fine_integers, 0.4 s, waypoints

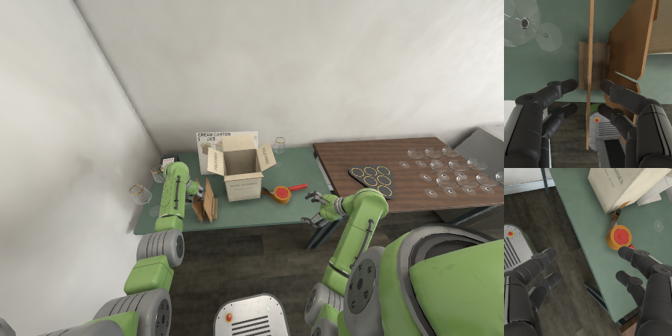R 410 -312 303, 44 34 -83, 85 -45 26, 78, tips 18 -47 147, 18 47 147, -18 47 147, -18 -47 147. L 635 202 186, 14 -4 -99, -8 -100 3, 28, tips 18 22 146, 18 -22 147, -18 -22 147, -18 22 147. Base. Head -10 48. Camera 111 -14 949, 66 -11 -74, -17 -99 0
40981,-31165,30343,-24825,-16199,-8873,7828,1842,-4742,14702,1842,4686,14671,-1842,4686,14671,-1842,-4685,14671,63491,20150,18632,30979,-1202,2222,2790,1841,2213,14642,1842,-2177,14663,-1842,-2182,14667,-1842,2180,14668,0,0,0,-1723,8354

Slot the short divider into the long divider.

41023,-31231,30344,-24825,-16203,-8893,7882,1842,-4819,14703,1842,4725,14702,-1842,4726,14702,-1842,-4725,14703,63500,20145,18691,30979,-1207,2243,1835,1841,1713,14642,1842,-1659,14663,-1842,-1665,14667,-1842,1664,14668,-1,0,0,-1723,8354
